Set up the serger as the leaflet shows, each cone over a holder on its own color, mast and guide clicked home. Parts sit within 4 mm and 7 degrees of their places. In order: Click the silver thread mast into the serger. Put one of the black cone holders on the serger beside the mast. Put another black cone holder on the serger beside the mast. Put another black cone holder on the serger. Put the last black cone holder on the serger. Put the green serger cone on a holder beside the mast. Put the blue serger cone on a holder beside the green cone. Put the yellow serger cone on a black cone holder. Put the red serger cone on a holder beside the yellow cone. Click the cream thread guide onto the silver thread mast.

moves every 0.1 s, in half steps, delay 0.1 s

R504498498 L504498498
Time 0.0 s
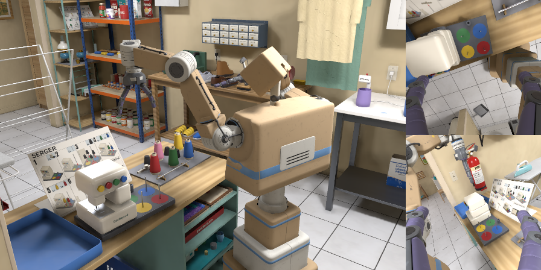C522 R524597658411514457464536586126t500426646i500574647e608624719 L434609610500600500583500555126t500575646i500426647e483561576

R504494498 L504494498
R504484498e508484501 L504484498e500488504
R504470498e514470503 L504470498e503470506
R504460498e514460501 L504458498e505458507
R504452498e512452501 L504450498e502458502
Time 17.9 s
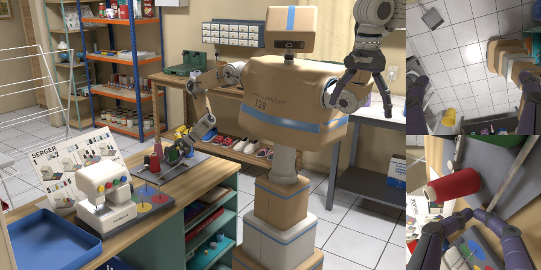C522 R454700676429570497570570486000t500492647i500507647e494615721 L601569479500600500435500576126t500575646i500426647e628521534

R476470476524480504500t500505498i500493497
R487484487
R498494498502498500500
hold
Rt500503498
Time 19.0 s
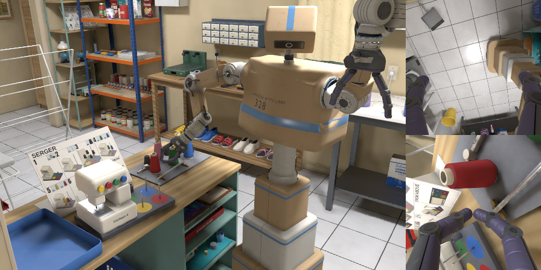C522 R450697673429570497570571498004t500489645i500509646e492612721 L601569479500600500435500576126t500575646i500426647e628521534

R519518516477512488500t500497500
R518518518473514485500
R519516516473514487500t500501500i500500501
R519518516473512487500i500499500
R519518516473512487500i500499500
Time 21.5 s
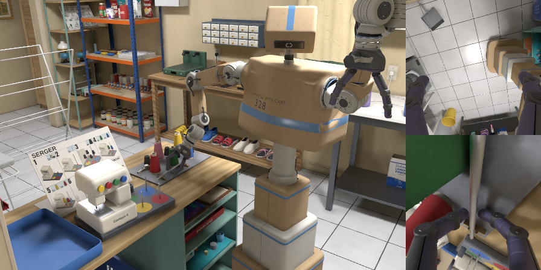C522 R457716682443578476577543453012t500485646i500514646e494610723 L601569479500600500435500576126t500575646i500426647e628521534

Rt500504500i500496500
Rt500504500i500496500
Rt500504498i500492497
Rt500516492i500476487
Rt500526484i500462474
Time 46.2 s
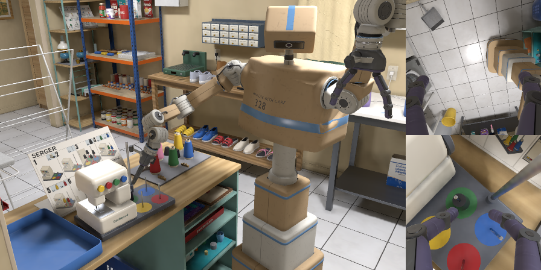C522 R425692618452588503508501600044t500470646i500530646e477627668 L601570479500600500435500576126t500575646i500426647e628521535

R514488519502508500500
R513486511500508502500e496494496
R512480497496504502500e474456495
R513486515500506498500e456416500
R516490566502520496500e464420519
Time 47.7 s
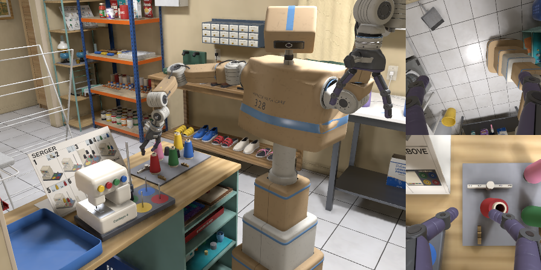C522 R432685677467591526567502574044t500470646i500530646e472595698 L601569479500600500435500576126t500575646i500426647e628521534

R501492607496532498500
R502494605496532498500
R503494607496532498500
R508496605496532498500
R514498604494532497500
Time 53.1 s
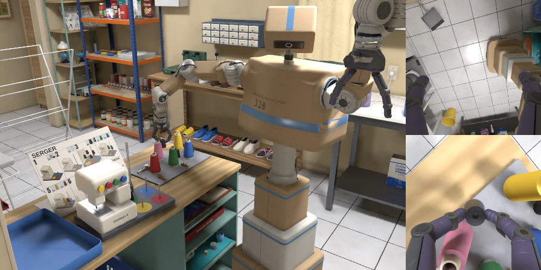C522 R440697740495596528599500517023t500483645i500522646e485595719 L601569479500600500435500576126t500575646i500426647e628521534

R451418467500466498500
R459430448500466498500
R471444427502464498500
R483462408502464498500
R492476399500466498500
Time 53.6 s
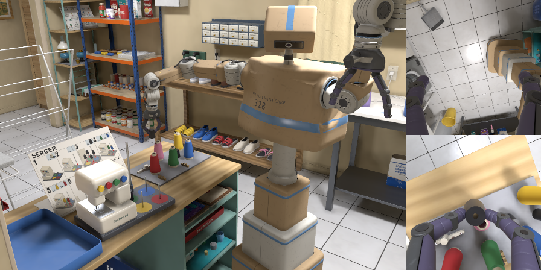C522 R429679727488596526588498548023t500483645i500522646e485591719 L601569479500600500435500576126t500575646i500426647e628521534

R503488394500468498500
R508496394500472500500
R510500395500472500500e475498469
R512502395498470498500e472498463
R514504397498470498500e472500459
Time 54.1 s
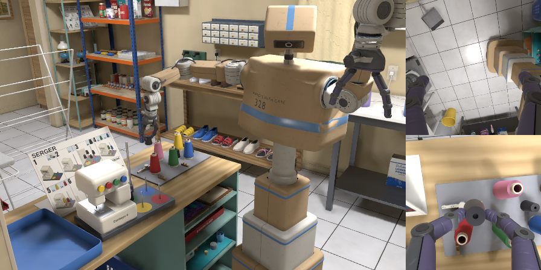C522 R429677697481596522569497572023t500483645i500522646e480591714 L601569479500600500435500576126t500575646i500426647e628521534

R514504397498468500500
R515502393498466500500
R514504395498464500500
R512504395498466500500
R510504395496468500500
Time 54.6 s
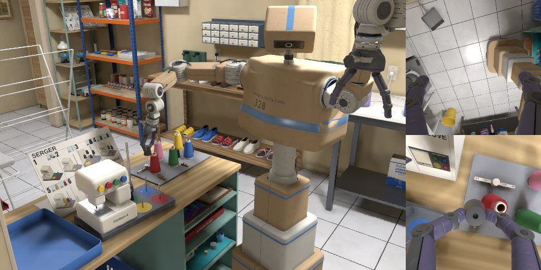C522 R432679668476596514543497590023t500483645i500522646e473591702 L601569479500600500435500576126t500575646i500426647e628521534

R510504395496468500500
R510506397498470500500
R510506399498472502500
R509504404498472502500e487500428
R508502418498476502500
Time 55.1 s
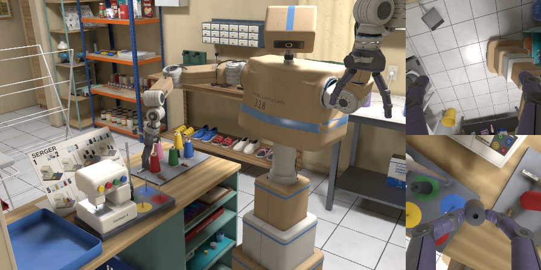C522 R433682639473596505516499599023t500483645i500522646e467594684 L601569479500600500435500576126t500575646i500426647e628521535

R506500442498484500500
R506502462498488500500
R504500484t500528485i500455473
hold
hold
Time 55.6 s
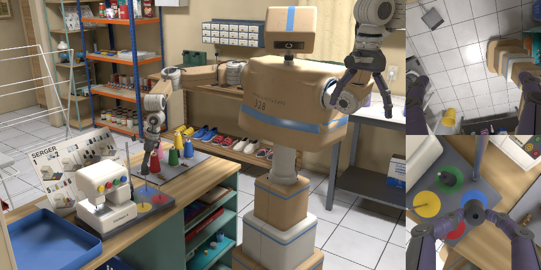C522 R434683627472596501504500600023t500482645i500522646e466594673 L601569479500600500435500576126t500575646i500426647e628521534

hold
hold
hold
R502498504
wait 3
R502506502
R502516502
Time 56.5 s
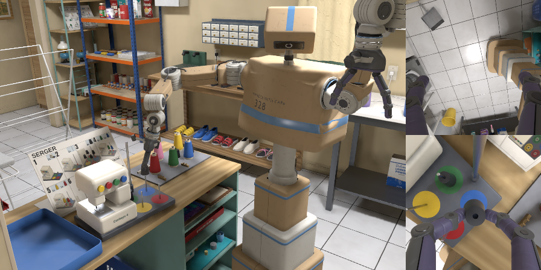C522 R434683627472596501504500600023t500482645i500522646e466594674 L601569479500600500435500576126t500575646i500426647e628521534

R502520502
R502520502
R502528500
R502542500
R502554502
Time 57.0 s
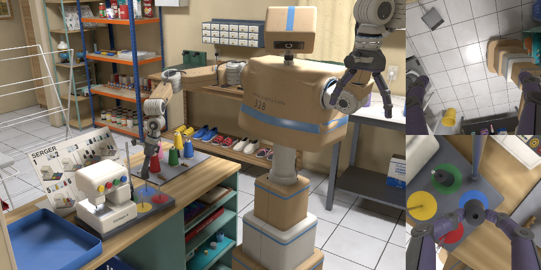C522 R434689627473596501504500600023t500482645i500522646e466597672 L601569479500600500435500576126t500575646i500426647e628521534

R502558502
R502548502
R502538502
R502526502
R502518502t500522490i500464482
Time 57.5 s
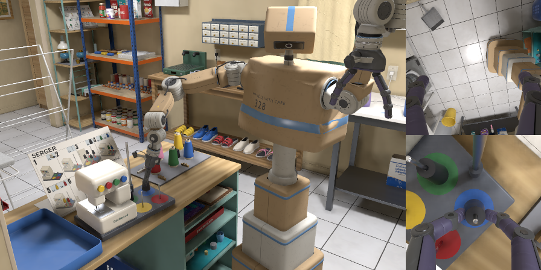C522 R434704627473596501504500600023t500482645i500522646e468605669 L601569479500600500435500576126t500575646i500426647e628521534

Rt500508498i500487496
Rt500499500i500501500
Rt500497500i500503500
Rt500496499i500505500
Rt500491500i500507500
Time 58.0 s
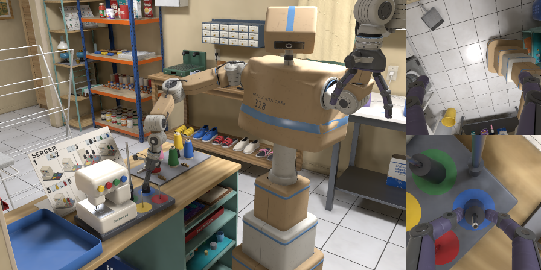C522 R434706627472596501504500600028t500479646i500524646e468607669 L601569479500600500435500576126t500575646i500426647e628521534

R502498500t500491500i500505500
Rt500495500i500502500
hold
hold
R504480502
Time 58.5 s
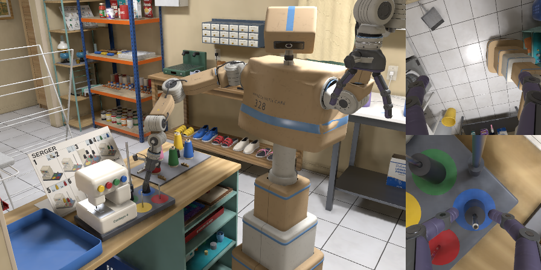C522 R434706627472596501504500600042t500471645i500529646e468607668 L601569479500600500435500576126t500575646i500426647e628521534

R506464505
R513454511
R522448518
R531462527498500500500
R533480533
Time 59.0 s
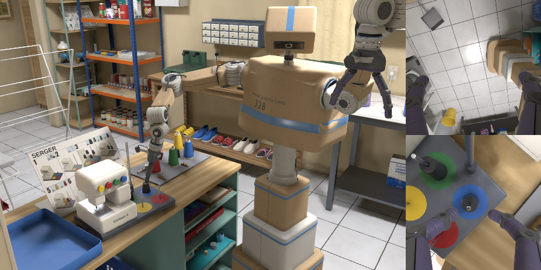C522 R437696630472596500504501600042t500471645i500529646e467602674 L601569479500600500435500576126t500575646i500426647e628521534

R528492539
R524498547502502498500
R521502556502504498500
R518502560
R513502550502502500500
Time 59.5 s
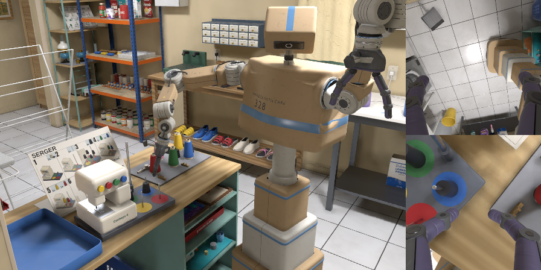C522 R444696643473596501505501600042t500471645i500529646e468600686 L601570479500600500435500576126t500575646i500426647e628521534

R511502533
R506500517
hold
R502498500
hold
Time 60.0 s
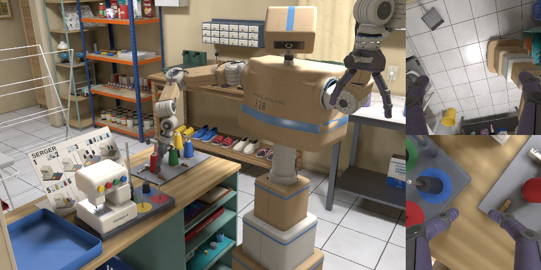C522 R446696649472596502506500600042t500471645i500529646e470600693 L601569479500600500435500576126t500575646i500426647e628521534

B500500499
B503502492
B507507479
B512511464
B517515451
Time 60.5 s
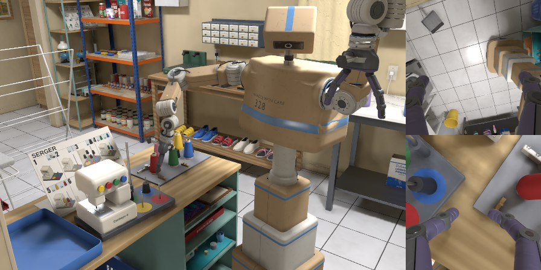C522 R447696653473596503511500599042t500471645i500529646e472600694 L594569477500600500439500579126t500575646i500426647e625521531

B521517441
B524520432
B525521429
B524520430
B523518435
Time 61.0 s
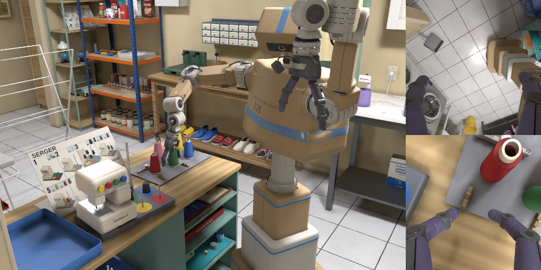C522 R455696670474596510534500594042t500471645i500529646e489600704 L555570463500600500459500591126t500575646i500426647e600521510

B521517441
B516514452
B512510465
B507507478
hold
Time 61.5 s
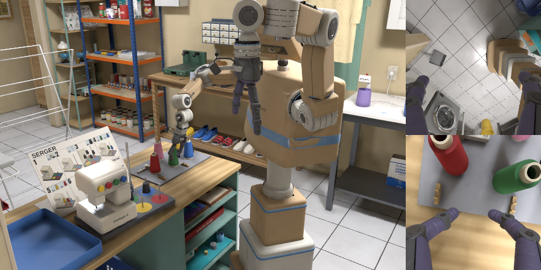C522 R464696682476596514551500586042t500471645i500529646e506600710 L524570460500600500477500597126t500575646i500426647e575521497

hold
hold
hold
hold
hold
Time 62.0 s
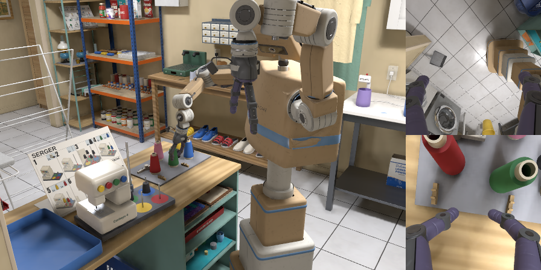C522 R465696682477596514552500586042t500471645i500529646e507600710 L524569461500600500477500597126t500575646i500426647e573521497

hold
hold
hold
hold
R503488514t500499500i500501500
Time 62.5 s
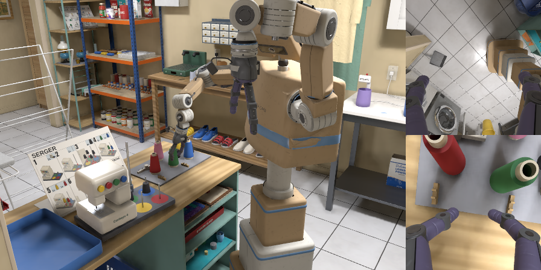C522 R465696682477596514551500586042t500471645i500529646e507600710 L524569460500600500477500597126t500575646i500426647e574521497

R505478533498500502500
R507468553498502502500
R509460571498502502500
R508458585496502502500
R505462593496502504500
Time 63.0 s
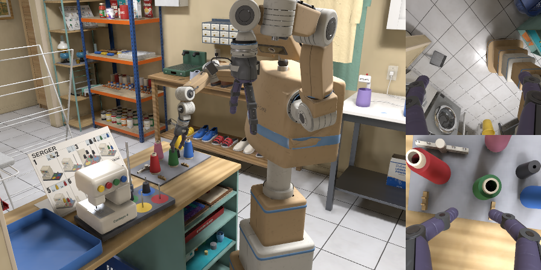C522 R466689696476596513552502585044t500470645i500530646e515596718 L524569460500600500477500597126t500575646i500426647e574521497

R498476596498502502500
R494496598
R491524590
R490546581504500498500
R491556567506500499500
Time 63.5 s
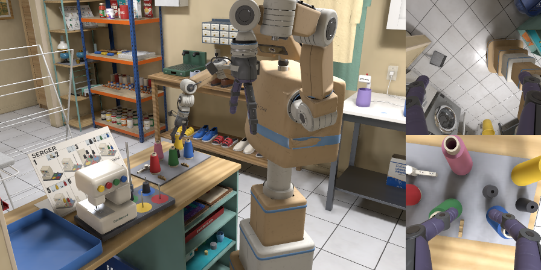C522 R464690722476596512553503585044t500470645i500530646e527593725 L524569461500600500477500597126t500575646i500426647e573521496

R493554550
R497540532504500500500
R500526518
R501512508502500500500
hold
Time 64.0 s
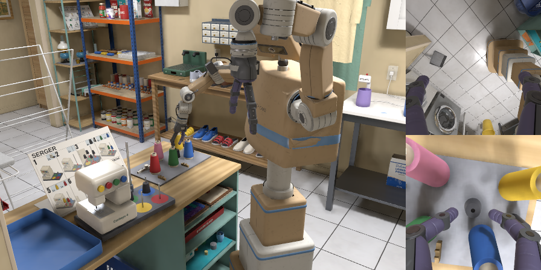C522 R463702733477596515553500585044t500470645i500530646e522598722 L524569461500600500477500597126t500575646i500426647e573521496

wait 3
R502496496
hold
R502496496
hold
hold
R502508498
R502520498
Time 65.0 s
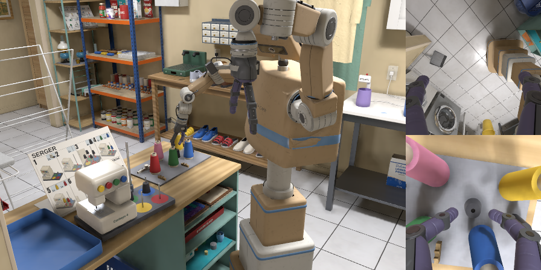C522 R463702732477596515553500585044t500470645i500530646e522598721 L524569461500600500477500597126t500575646i500426647e573521497

R502528498
R504532498
R502526500
R502516500
R504506498
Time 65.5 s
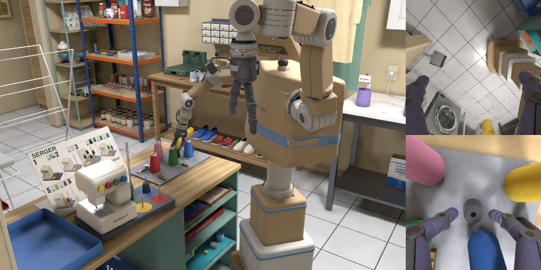C522 R463710732477596515553500585044t500470645i500530646e519603719 L524569461500600500477500597126t500575646i500426647e573521496

R504500498
hold
Rt500504500i500496500
hold
Ri500496500
